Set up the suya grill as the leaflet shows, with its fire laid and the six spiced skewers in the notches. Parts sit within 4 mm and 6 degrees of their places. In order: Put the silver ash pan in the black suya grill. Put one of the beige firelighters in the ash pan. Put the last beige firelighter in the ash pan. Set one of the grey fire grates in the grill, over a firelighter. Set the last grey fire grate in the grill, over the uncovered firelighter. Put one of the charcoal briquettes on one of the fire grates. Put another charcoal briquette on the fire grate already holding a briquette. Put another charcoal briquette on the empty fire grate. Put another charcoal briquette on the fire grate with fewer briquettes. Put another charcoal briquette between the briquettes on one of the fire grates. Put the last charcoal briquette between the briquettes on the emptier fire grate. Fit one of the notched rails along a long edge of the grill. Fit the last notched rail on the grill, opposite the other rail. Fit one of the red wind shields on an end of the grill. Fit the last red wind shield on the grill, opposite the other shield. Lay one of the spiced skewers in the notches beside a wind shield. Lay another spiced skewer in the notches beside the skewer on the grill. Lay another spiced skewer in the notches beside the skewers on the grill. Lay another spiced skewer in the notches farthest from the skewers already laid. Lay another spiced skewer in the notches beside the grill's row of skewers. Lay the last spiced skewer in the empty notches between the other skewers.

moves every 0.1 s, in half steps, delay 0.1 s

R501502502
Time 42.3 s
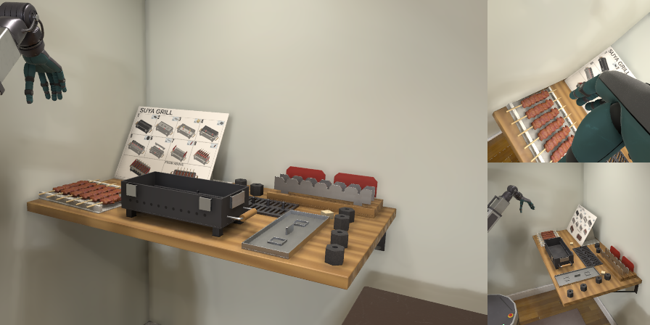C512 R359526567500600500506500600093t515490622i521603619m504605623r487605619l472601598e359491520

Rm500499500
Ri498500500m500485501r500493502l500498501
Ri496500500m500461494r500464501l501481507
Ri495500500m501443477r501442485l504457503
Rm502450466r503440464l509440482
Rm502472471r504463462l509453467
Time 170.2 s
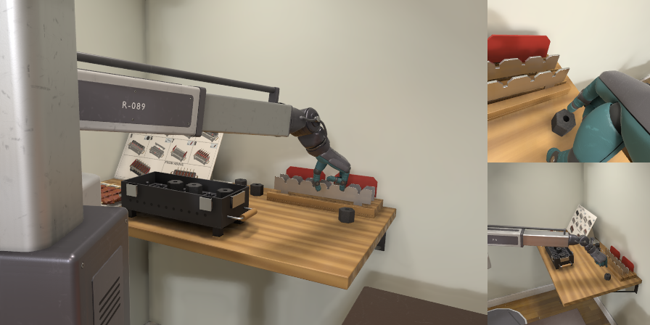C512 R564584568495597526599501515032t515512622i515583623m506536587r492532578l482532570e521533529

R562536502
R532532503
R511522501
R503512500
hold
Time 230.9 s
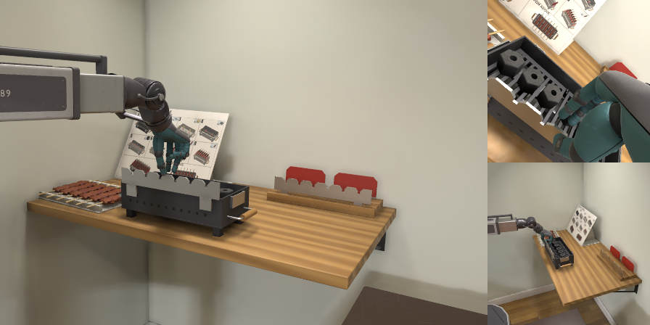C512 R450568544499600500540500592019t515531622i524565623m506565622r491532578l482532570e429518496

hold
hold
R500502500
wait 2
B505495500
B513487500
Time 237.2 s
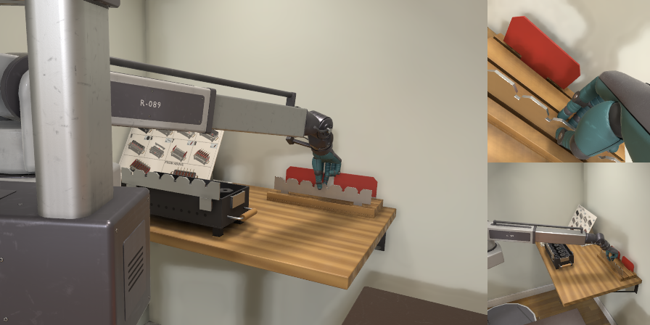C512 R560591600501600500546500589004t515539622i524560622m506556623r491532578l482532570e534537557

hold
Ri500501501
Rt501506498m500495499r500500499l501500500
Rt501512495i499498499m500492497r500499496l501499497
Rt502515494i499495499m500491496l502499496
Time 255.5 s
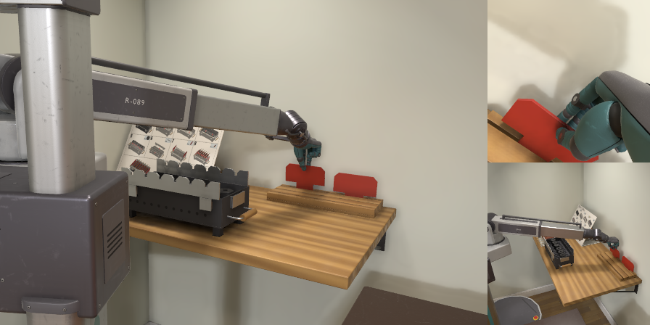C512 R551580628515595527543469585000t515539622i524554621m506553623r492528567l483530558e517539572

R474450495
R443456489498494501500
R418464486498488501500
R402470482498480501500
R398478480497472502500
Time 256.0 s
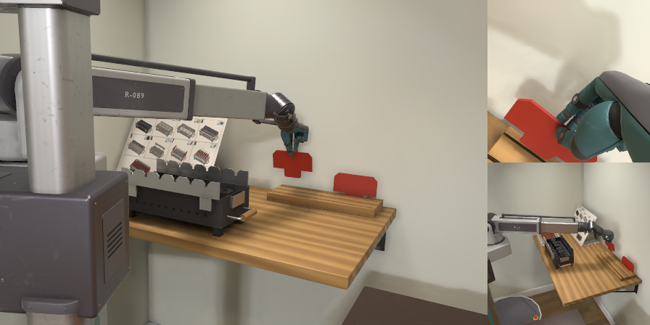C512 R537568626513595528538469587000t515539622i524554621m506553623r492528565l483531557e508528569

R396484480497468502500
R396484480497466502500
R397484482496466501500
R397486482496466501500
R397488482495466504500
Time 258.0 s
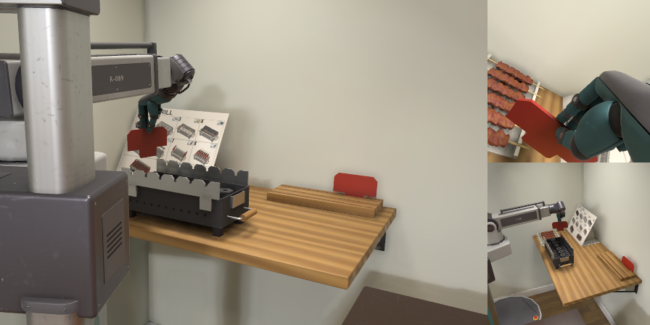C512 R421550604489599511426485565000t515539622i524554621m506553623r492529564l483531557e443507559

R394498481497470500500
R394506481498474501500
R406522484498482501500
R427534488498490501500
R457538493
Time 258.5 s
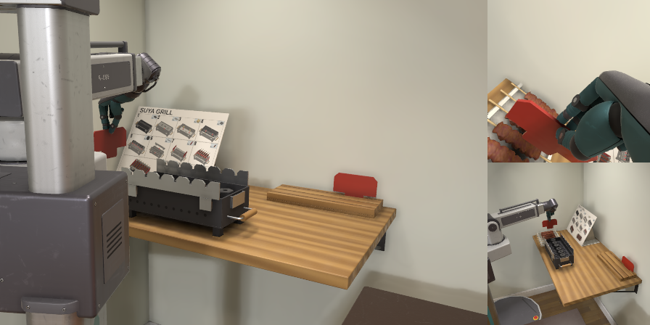C512 R394552598489599506413487547000t515539622i524554621m506553623r493529564l483531556e422506561

R483532498
R498520501500498500500
hold
hold
R500500500t500514494m500491496r499500499
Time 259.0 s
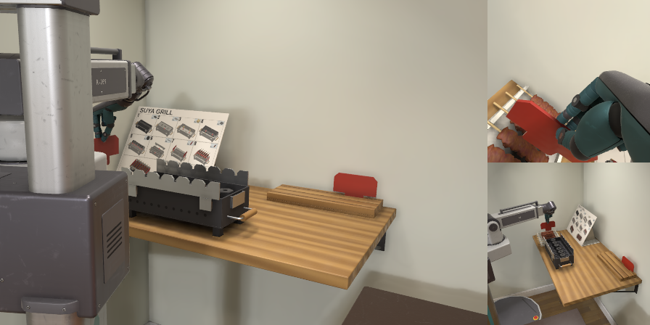C512 R390557598489599506412488546000t515539622i524554621m506553623r493529564l483531556e418512561

hold
B497493500
B491482500
B485471499
B480463499
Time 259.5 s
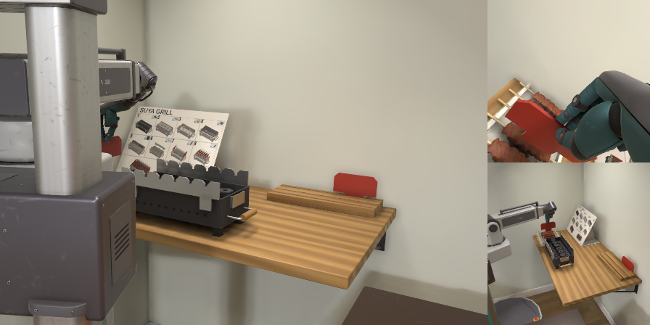C512 R395557595489599506412488546000t515539622i524553621m506553624r492529564l483531556e421512559

B478459500
B478458500
B480461499
B484469499
B489480500
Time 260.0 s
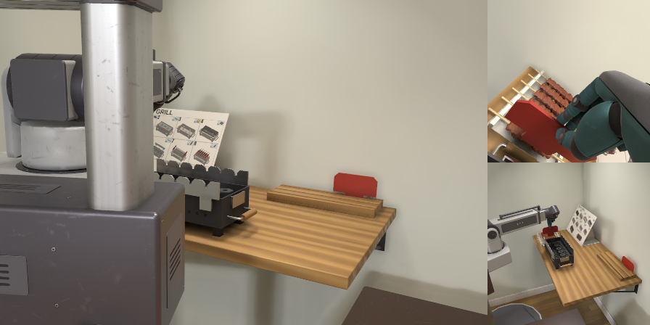C512 R417557582489599506412487546000t515539622i524553621m506553623r492529564l483531556e442512546

hold
hold
hold
hold
hold
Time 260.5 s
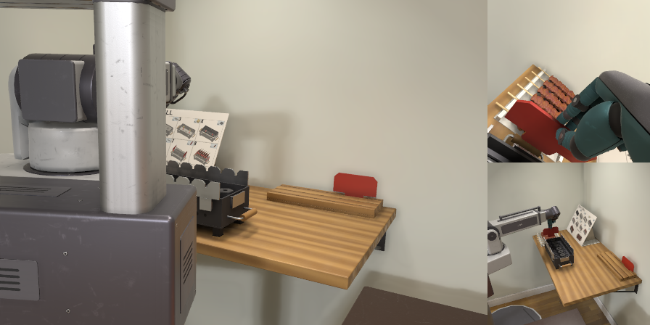C512 R419557580489599506412487546000t515539622i524553621m506553623r492529564l483531556e447512543

hold
R501502502499500498500
R502502503496498495500
R502500506494498492500
R502500506494498492500
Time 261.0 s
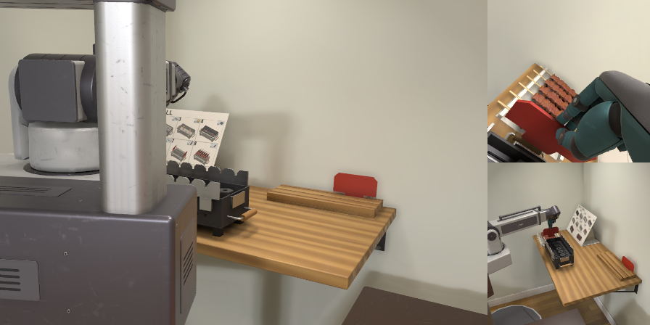C512 R420557580491600504411491545000t515539622i524553621m506553624r492529564l483531556e447511544

R501502504t501515494i499496499
R501506502499500498500
R500510500
R502510499
R503508500
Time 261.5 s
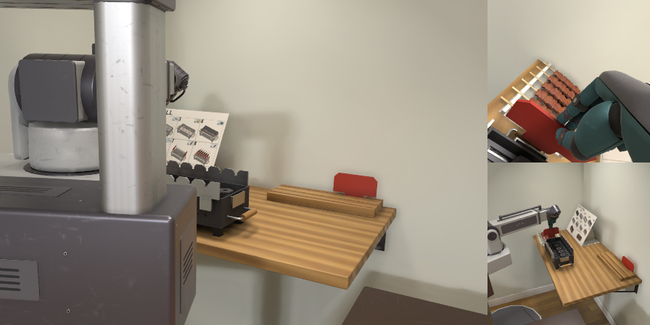C512 R420559581494600501411494545000t515539622i524553621m506553624r492529564l483531556e446511546

R504508499
R504508499
R506504498
R508502497
R508502497
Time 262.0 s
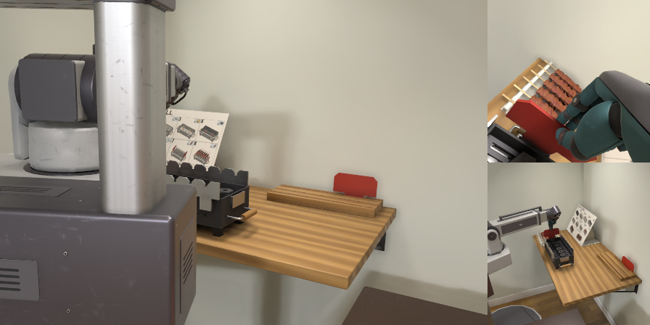C512 R421560580494600502411494545000t515539622i524553621m506553624r492529564l483531556e446512546

R506504498
R504506499
R503508500
R501510502
R500512500
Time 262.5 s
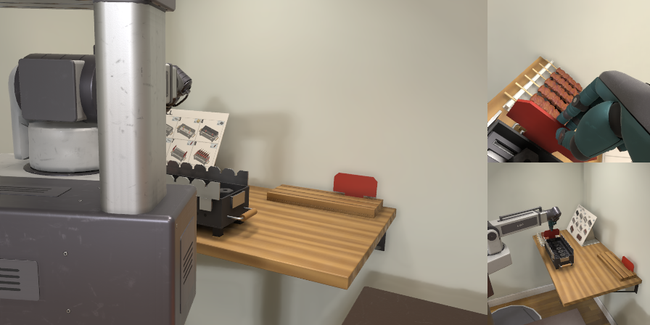C512 R422561580494600502411494545000t515539622i524553621m506553624r492529564l483531556e447513545

R498512501
R498512501
R497512502
R497512502
R498512501
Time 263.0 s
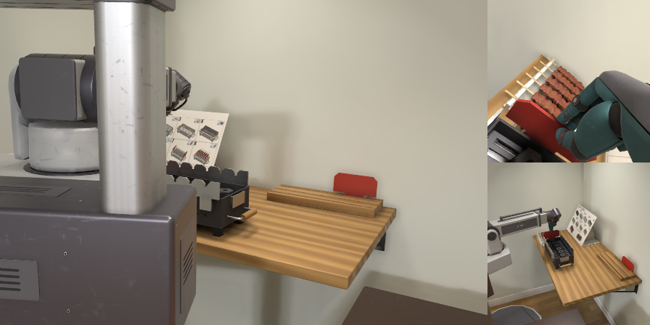C512 R421565580494600502411494545000t515539622i524553621m506553624r492529564l483531556e447515545

R500512500
R500512500
R501512502
R501510502
R501508502
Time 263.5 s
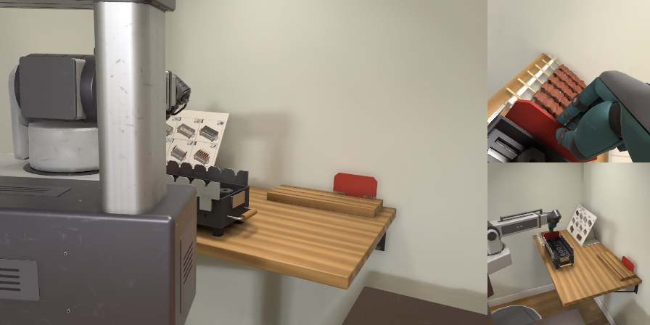C512 R421567580494600501411494545000t515539622i524553621m506553624r492529564l483531556e447518546

R501500502
hold
R500502500
hold
hold
hold
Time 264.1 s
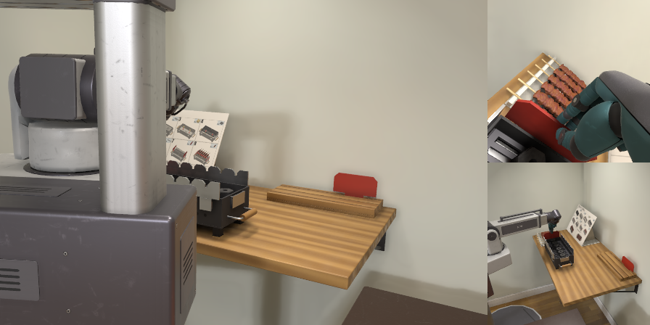C512 R421567580494600501411494545001t515538622i523554621m506553624r492529564l483531556e447518546

Rt501508497i499498499m499495497
Rt499500500i500499500m500499500r500500499l501500500
Rt500499500i500501500m500501500r500500499l501500500
Rr499500500l500500501
R501504502t500500499i500501500m500501499r499500500l500500501
Rt500499500i500501501m500501500r500501500
Rt500495500i500505501m500505500r500500501
Rt500493500i500508502m500509500r500500505l500501504
Rt500495500r500499506l500501506
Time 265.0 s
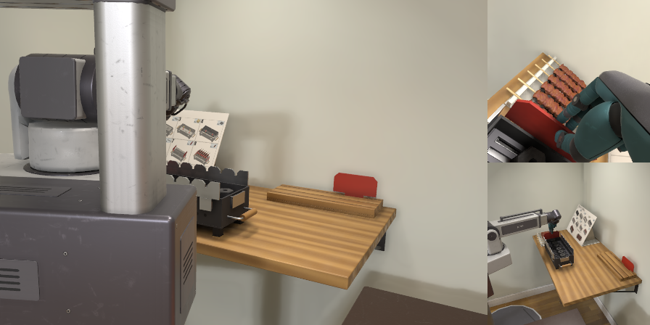C512 R421567580494600501411494545008t514534622i524558622m506557624r492529565l483531557e447518546

Rt500499500r499502509l500501510
Rl500500506
Rr500502505
Rr500501503l500501502
Rl500501505
Rl500501504
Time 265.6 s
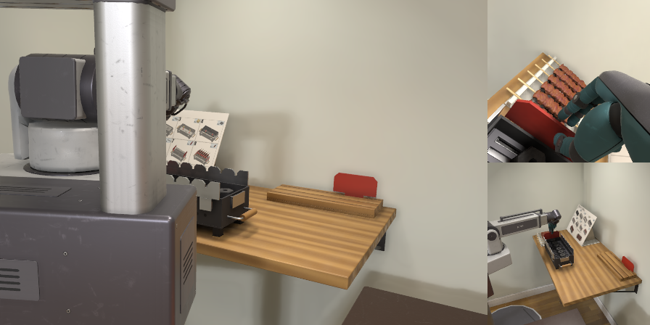C512 R421567580494600501411494545017t515531622i524563623m506564623r492531576l482532566e447518546

Rm500499499
hold
R500496500
R500484500
R503470500i500501500m500501500
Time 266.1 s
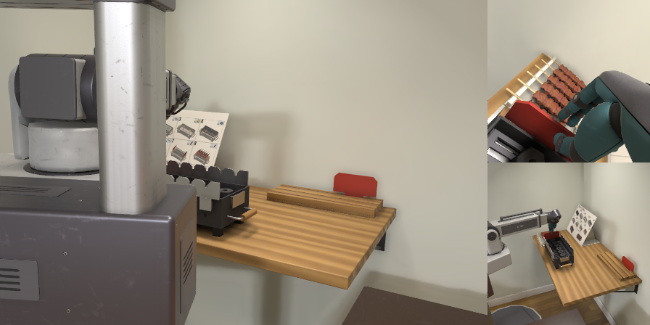C512 R421566580494600502411494545016t515531622i524563623m506563622r491531578l482532570e447518546

R508460501
R529462505500502500500
R560474512501504502500
R584486516502510503500
R598498518501518504500
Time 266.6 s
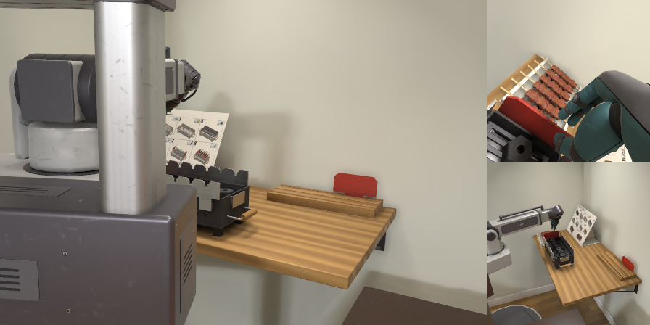C512 R431557582494600503412493547017t515532622i524564623m506564622r491531578l482532570e452510546

R603506518502524506500
R603510518505528506500
R603512518507530505500
R603512518507532505500
R603512518507534505500
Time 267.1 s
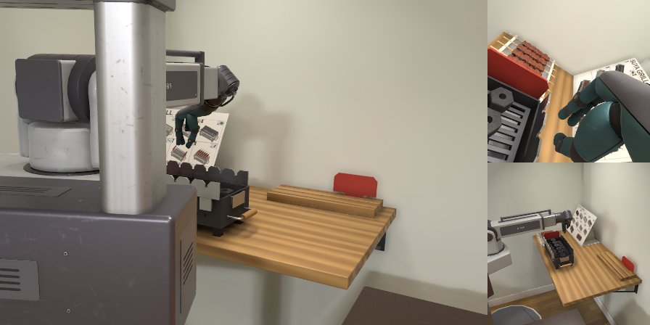C512 R458558587488599509427485567017t514532622i524564623m506564622r491531578l482532570e474512544

R600512518507532505500
R602512517507532502500
R602512517507534502500
R603512518508534504500
R600512518510532503500
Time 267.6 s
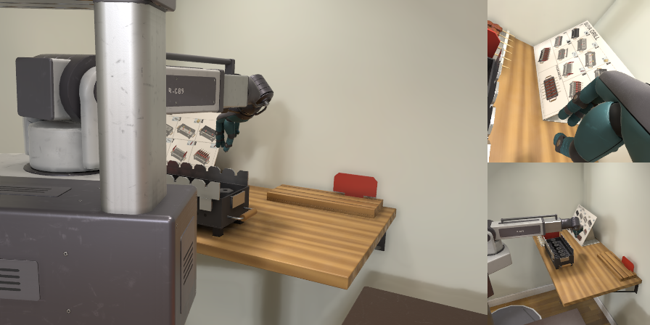C512 R486560591488597519452478585017t514532622i524564623m506564622r491531578l482532570e494517540

R600512518508532501500
R602512520508534501500
R603512518510534500500
R602512517510532500500
R599512519510532500500
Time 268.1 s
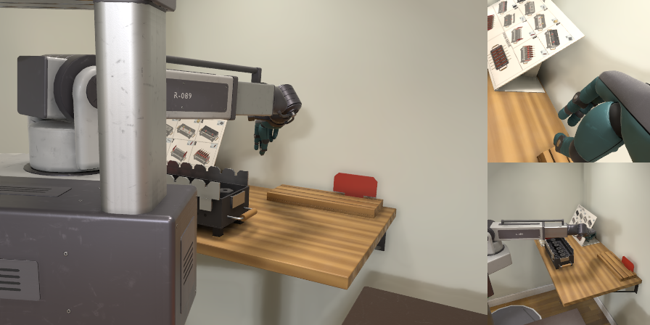C512 R515563596492595530480469593017t514532622i524564623m506564622r491531578l482532570e510521538

R602512520510534500500
R599512519509534498500
R600512518509534498500
R599512519510534497500
R599512519510534497500
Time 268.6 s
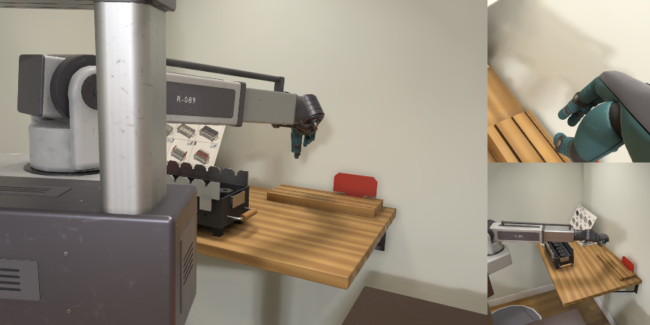C512 R543565602502592539508461592017t514532622i524564623m506564622r491531578l482532570e525527539

R599512519509534495500
R597512520509532495500
R597514520508530497500
R599516519506528495500
R593520519506522495500
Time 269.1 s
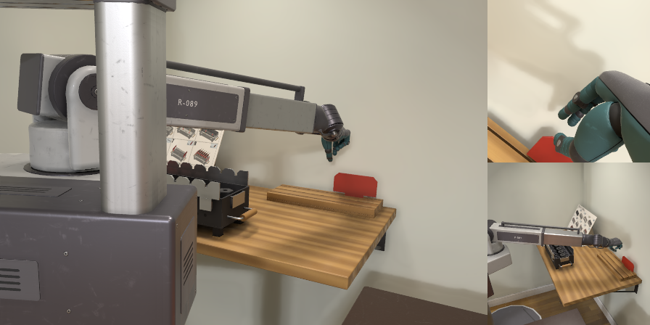C512 R571568607516589543533454583017t514532622i524564623m506564622r491531578l482532570e538532543

R585526518505514496500
R562530515
R533530510
R511522504499502498500
R501512502
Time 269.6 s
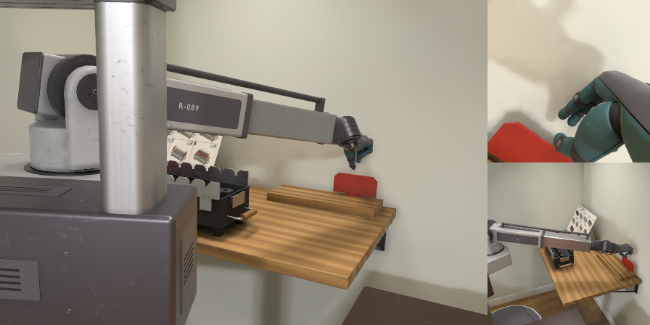C512 R588575610522588543539452578017t514532622i524564623m506564622r491531578l482532570e551539548

hold
hold
hold
R503512500
R506524498500502500500
R506536498
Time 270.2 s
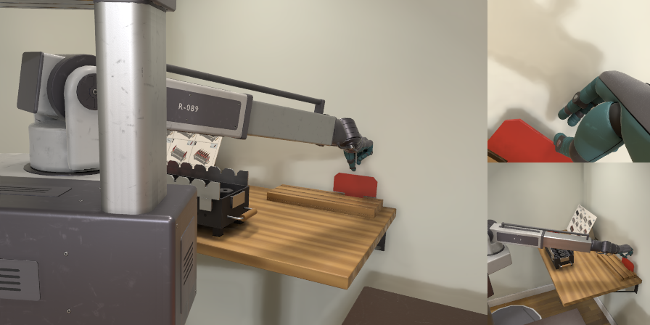C512 R588576610522588543539452578017t514532622i524564623m506564622r491531578l482532570e551541549

R502542499
R500542500
R498534501497500502500
R498518501488500507500
R498506501479500512500
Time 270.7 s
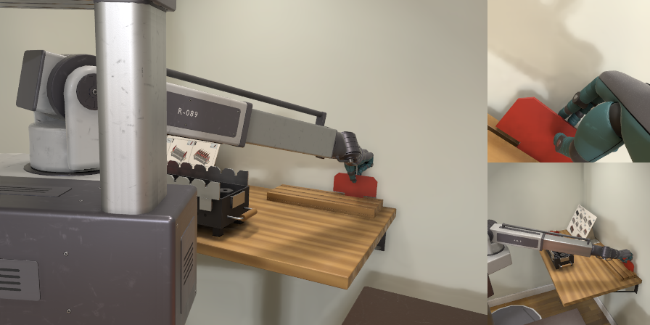C512 R589586609522588542540453578017t514532622i524564623m506564622r491531578l482532570e552549549

R498502501477500510500
R500500500482500506500
R502500499491500505500
R500500500497500502500
R500502500
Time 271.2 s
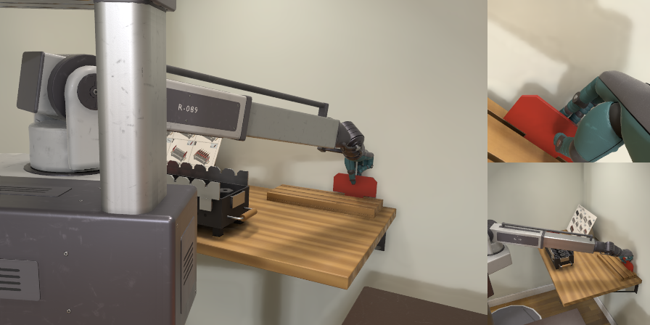C512 R589586609515595528543468584017t514532622i524564623m506564622r491531578l482532570e555543553

Rt501502500i500497499m500499500
Rt501505500i500494499m500496500
Rt500505500i500496499
Rt500504500m500496500
Rt500504500i500498499m500496500
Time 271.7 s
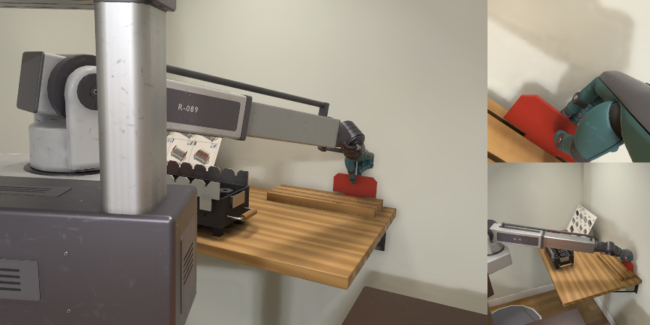C512 R589586609514595528544469584009t515535622i524559622m506560623r491531578l482532570e555543553

Rt500504500i500496499m500496500
Rt500504500i500499500m500496500
Ri500502501m500495500
Rt500503499i500505501m500499500
Rt501508496i499501500m499496497r500499497l501500499
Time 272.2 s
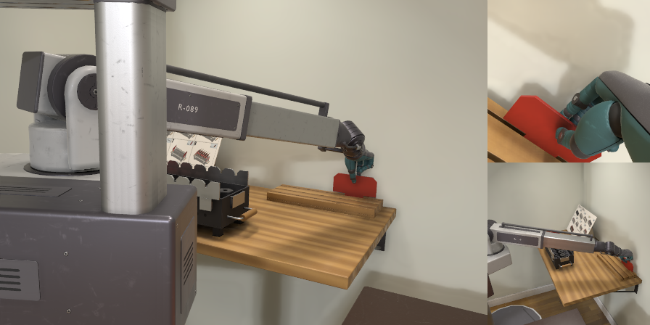C512 R589586609514595528544469584003t515539623i524558622m507556623r491531578l482532570e555543553

Rt502514494i499497499m499494496r500499496l501499496
Ri499495499m499492496r500499496
Rt501512495m499491496r500499496l501499496
Rt501511495r500499496l502500496
Rt501512495i500496499m500490496r500499496
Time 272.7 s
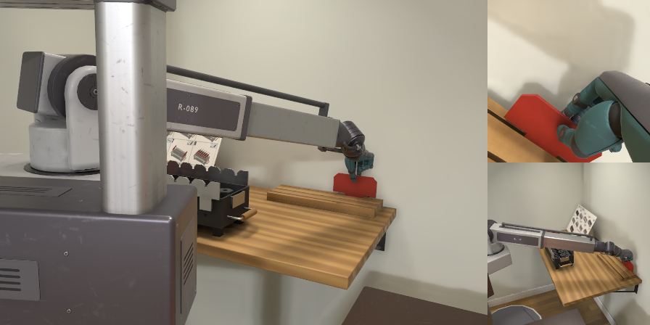C512 R589586609514595528543469585000t515542621i523559622m506557623r492530574l483531565e555543553

Rr500499496l501500496
Rr500499496l500499496
R498500501
R498490501i499496499r500499496l500500497
R500478500
R500466500r500500496
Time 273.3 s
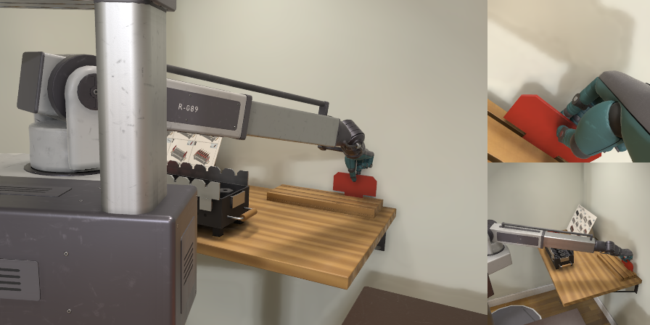C512 R589585609514595527543469585000t515542621i523558622m507556623r492528567l483531558e555542553

R499460498
R495452494500502500500
R492450483500506500500
R483454465498516501500r500501497
R476462450497526502500
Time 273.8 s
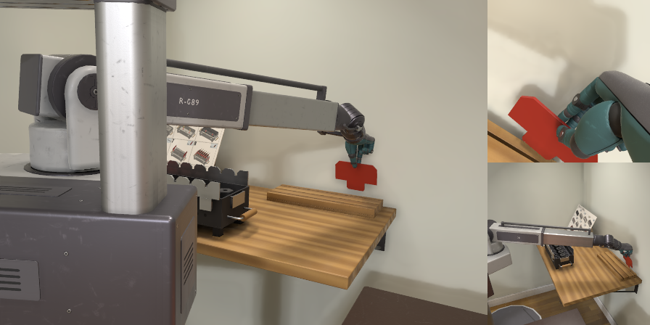C512 R587573606515595527547469583000t515542621i523557622m507555623r492528565l483531557e553532552

R474472447497532502500
R475482448497534502500
R477484452496536501500
R477484452496536501500
R476486450495536504500
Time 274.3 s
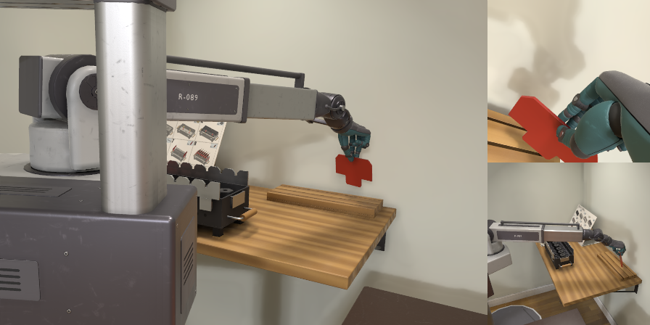C512 R581566591520596519571472565000t516542621i523557622m507555623r492529564l483531556e538524544

R476488450497536505500
R477488452497538502500
R477490452497538502500
R476490450495536504500
R477488452497536505500
